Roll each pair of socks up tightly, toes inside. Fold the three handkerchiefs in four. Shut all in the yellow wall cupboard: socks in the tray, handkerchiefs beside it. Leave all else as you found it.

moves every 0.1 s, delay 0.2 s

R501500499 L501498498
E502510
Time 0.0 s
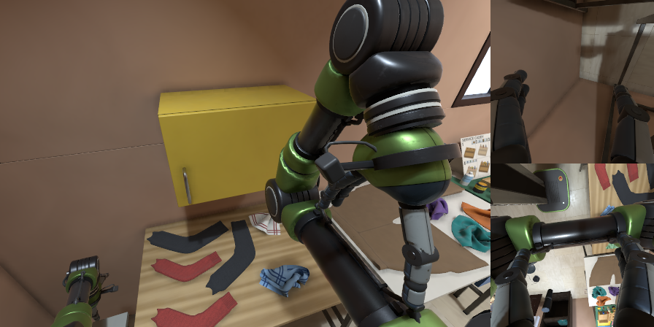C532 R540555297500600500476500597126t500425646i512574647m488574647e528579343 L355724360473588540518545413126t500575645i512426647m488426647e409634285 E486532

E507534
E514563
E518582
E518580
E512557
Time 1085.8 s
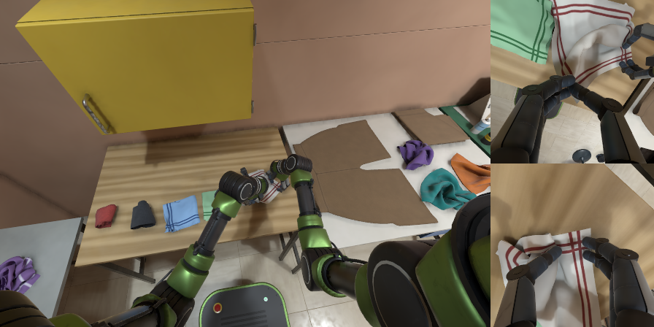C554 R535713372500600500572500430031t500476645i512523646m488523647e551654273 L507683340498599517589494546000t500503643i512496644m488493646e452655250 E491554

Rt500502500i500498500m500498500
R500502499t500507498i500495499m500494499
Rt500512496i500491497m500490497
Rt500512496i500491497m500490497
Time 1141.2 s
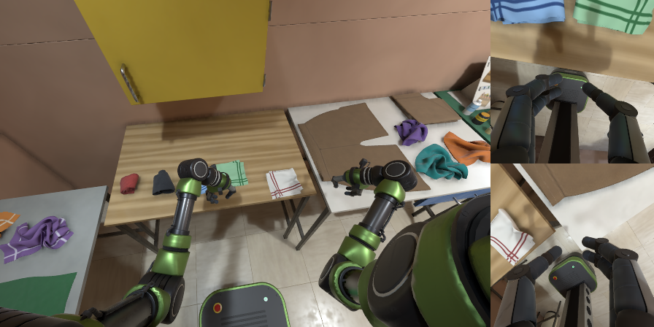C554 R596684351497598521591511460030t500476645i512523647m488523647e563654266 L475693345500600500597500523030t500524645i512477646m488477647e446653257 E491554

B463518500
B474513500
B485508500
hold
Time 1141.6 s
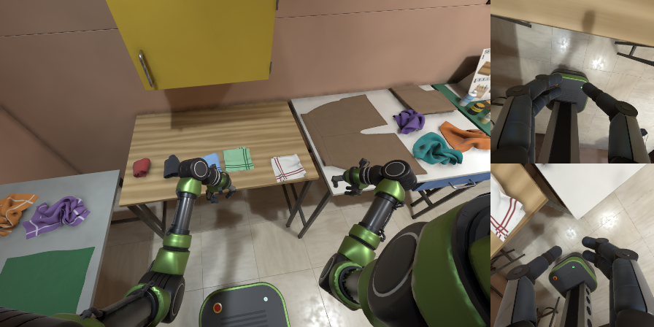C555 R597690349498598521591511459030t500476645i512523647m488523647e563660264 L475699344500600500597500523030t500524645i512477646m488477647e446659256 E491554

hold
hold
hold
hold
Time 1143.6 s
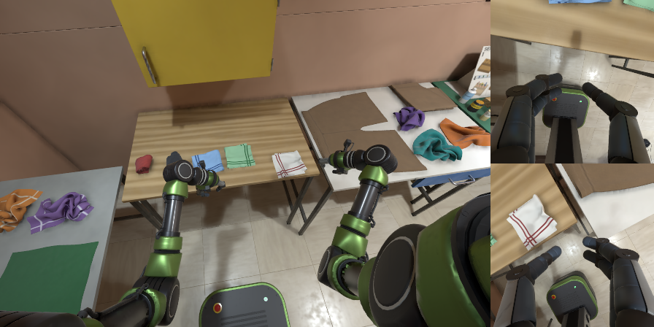C554 R583675375502591542596510474032t500475645i512524647m488524647e561652274 L462694357503598518598493521030t500524645i512477646m488477647e442653258 E491554

R460469541517492497500i500501500 L467497515514499501500
R458468538516492497500 L466497513514499502500
R457468536516492497500t500499500m500501500 L466496512514499502500
R456466534516493498500 L465496511513499503500
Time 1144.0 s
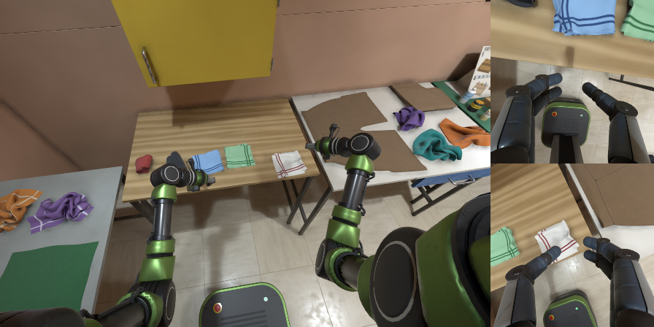C554 R571665391501581559598509485034t500474646i512525647m488525647e560651279 L452693363503594533597490520030t500524645i512477646m488477647e440654255 E491554

R455466531516493498500i500501500 L465495510513498503500
R455464529516493499500 L464495510513498503500
R454463527516493499500t500499500m500501500 L464495508513497504500
R453463525516493499500 L464494507513497504500
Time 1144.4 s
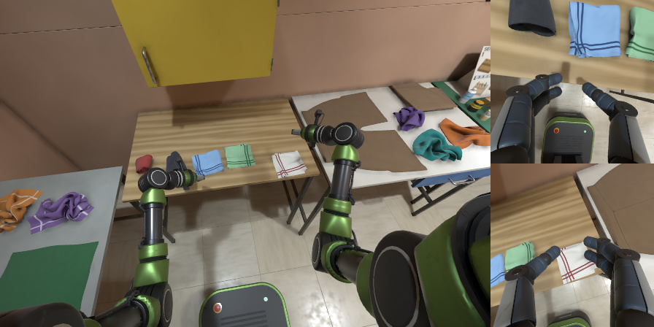C554 R557655403498570572600508495035t500473646i512525647m488526647e558650284 L440692368500588547598489519030t500524645i512477646m488477647e438654253 E491554

R452462523515493499500i500501500 L464493505513497505500
R452462520515493500500 L463492504513497505500
R451461518515494500500t500499500m500501500 L463492503512496506500
R451461515515494501500 L463492502512496506500
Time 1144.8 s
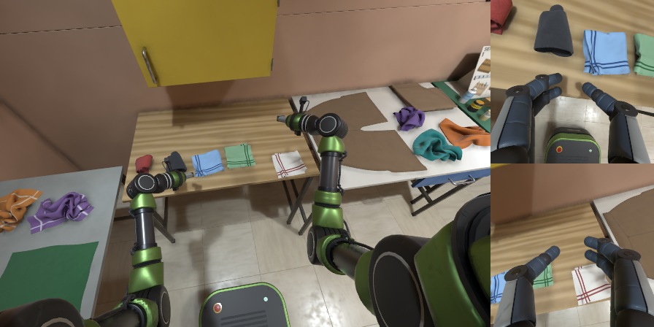C554 R541642412493556582600506504037t500472646i512526647m488526647e554648289 L428690371495580559597490521030t500524645i512477646m488477647e437654251 E491554

R450461513515494501500i500501500 L463492500511496506500
R449462512514494501500 L462492499511496507500
R447463511514494501500t500499500m500501500 L462492497511495507500
R445466510513494501500 L463491496511495508500
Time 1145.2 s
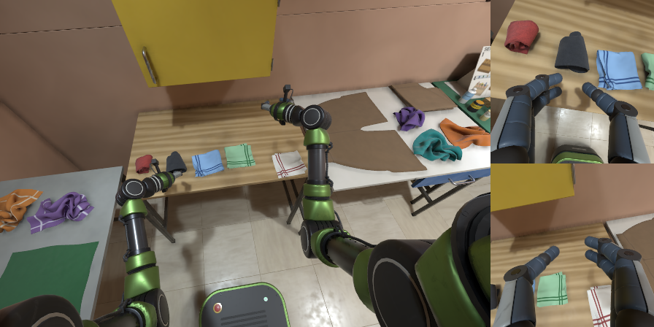C554 R525629418487542590599505512038t500472646i512527647m488527647e550646293 L416687372488571570597493524030t500524645i512477646m488477647e437655248 E491554

R444468509512494502500i500501500 L465491495510495507500
R442472508511494502500 L475493497507496506500
R441474507511494502500t500499500i500501500m500501500
R440478505510495502500 L496499499
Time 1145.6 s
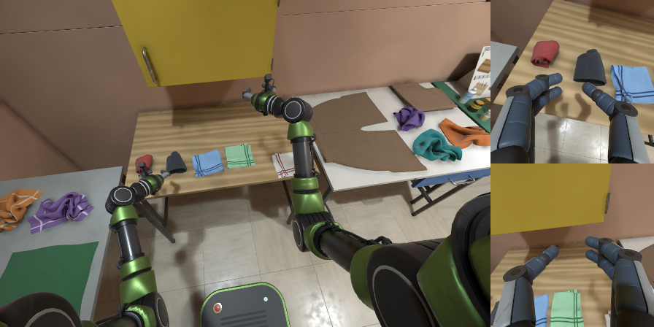C555 R507619421480528594598504519040t500471646i512528647m488528647e545646296 L403686369478561577596498529030t500524645i512477646m488477647e437657244 E491554

R439480504509495502500i500501500
R438483503508495502500
R437484502507495502500t500499500i500501500m500501500
R436487500506495502500
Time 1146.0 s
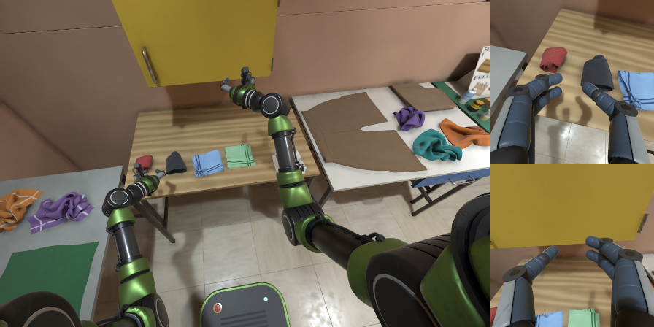C555 R487612423474517595597504526041t500470646i512528647m488528647e538642300 L400685369475558578595500531030t500524645i512477646m488477647e438657243 E491554

R435490498506495502500i500501500
R435492496505495501500
R436494494505496501500t500499500i500501500m500501500
R436495492504496500500
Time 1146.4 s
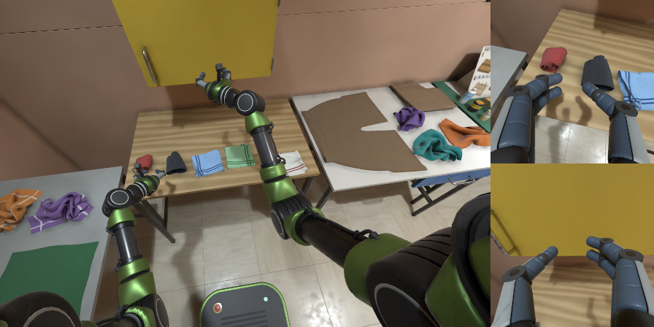C555 R465607424469509595595504531043t500469646i512529647m488529647e530638304 L400685369475558578595500531030t500524645i512477646m488477647e438657243 E491554

R436496490504496500500i500501500m500501500
R436497487504496500500
R437497485503496500500
R438498483503496500500
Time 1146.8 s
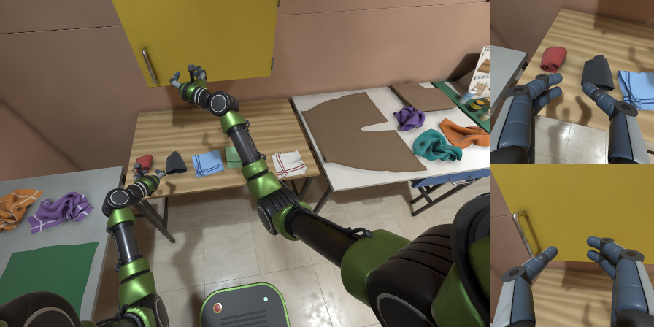C555 R444606422464504593593502535044t500469646i512530647m488530647e520633306 L400685369475558578595500531030t500524645i512477646m488477647e438657243 E491554

R442498482503497499500
R459498485
R478498491
hold
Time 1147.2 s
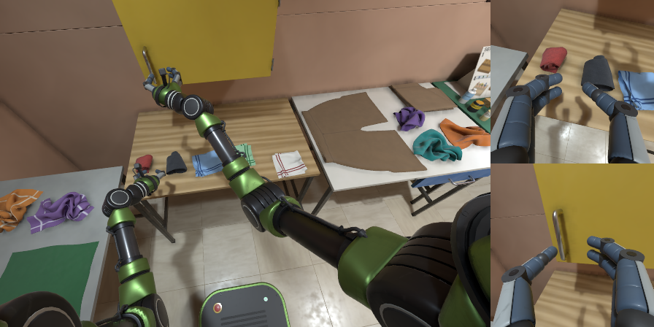C555 R423605418461501592592501539045t500469646i512530647m488530647e511628306 L400685369475558578595500531030t500524645i512477646m488477647e438657243 E491554

hold
hold
hold
hold
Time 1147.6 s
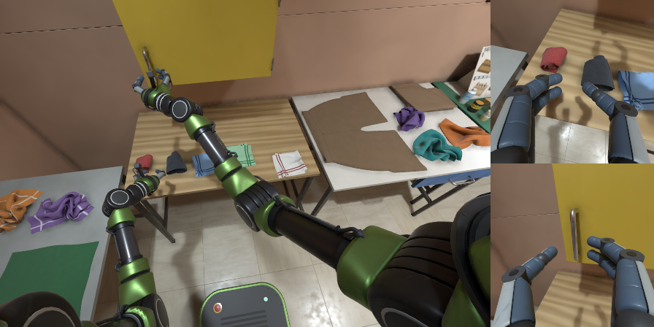C555 R417605416460500592592500540045t500469646i512530647m488530647e508626306 L400685369475558578595500531030t500524645i512477646m488477647e438657243 E491554

hold
R503498498 L501498499
L502498499
hold
hold
